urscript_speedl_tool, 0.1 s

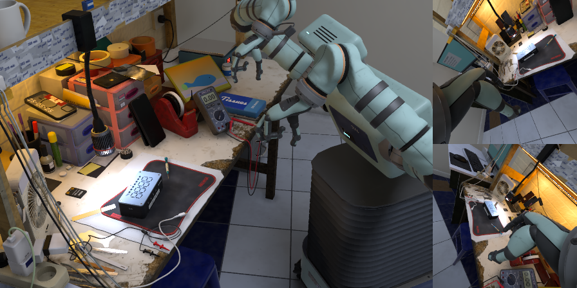R 70 508 1106, 2 99 -16, -96 -3 -29, 35, tips 13 5 105, 13 69 105, 5 36 63. L 121 512 789, 0 100 -1, 100 0 7, 29, tips 14 -9 104, 13 -65 91, 5 -37 63. Camera 780, -1 55 84, 100 2 0

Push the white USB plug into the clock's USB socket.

speedl(in_tool([0.049, 0.131, 0.087, -0.08, 0.36, 0.22]), a=5) # right
rq_move(187) # right
set_thumb([0.000, 0.038, 0.004]) # right
set_index([0.000, -0.055, -0.003]) # right
set_middle([0.000, 0.000, 0.000]) # right
speedl(in_tool([0.039, -0.154, 0.120, 0.03, 0.02, 0.72]), a=5) # left
rq_move(171) # left
set_thumb([-0.010, -0.023, -0.027]) # left
set_index([0.002, 0.052, 0.000]) # left
set_middle([0.000, 0.000, 0.000]) # left
